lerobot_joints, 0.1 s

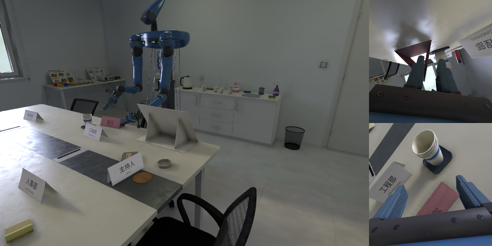R joints -24 0 103 -26 -62 -120, 572 -86 150, 75 -8 -66, -39 -86 -34, 94. L joints 13 7 70 66 -69 -125, 550 132 53, 46 -77 -45, 86 24 46, 26. Torso joints 706. Base. Camera 1470 1586 614, -72 -61 -33, -64 76 0
{"right_j1.pos": -24.3, "right_j2.pos": 0.4, "right_j3.pos": 103.3, "right_j4.pos": -25.6, "right_j5.pos": -61.7, "right_j6.pos": -119.5, "right_grip.pos": 100, "left_j1.pos": 13.4, "left_j2.pos": 6.6, "left_j3.pos": 69.9, "left_j4.pos": 66.3, "left_j5.pos": -68.6, "left_j6.pos": -125.4, "left_grip.pos": 27, "t1.pos": 705.7, "forward.pos": 0.0, "left.pos": 0.0, "turn_left.pos": 0.0}

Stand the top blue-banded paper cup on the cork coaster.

{"right_j1.pos": -20.0, "right_j2.pos": 8.1, "right_j3.pos": 97.5, "right_j4.pos": -23.1, "right_j5.pos": -65.2, "right_j6.pos": -135.2, "right_grip.pos": 100, "left_j1.pos": 15.0, "left_j2.pos": 4.2, "left_j3.pos": 79.4, "left_j4.pos": 60.1, "left_j5.pos": -74.9, "left_j6.pos": -127.2, "left_grip.pos": 27, "t1.pos": 705.7, "forward.pos": -0.1, "left.pos": 0.0, "turn_left.pos": 0.0}
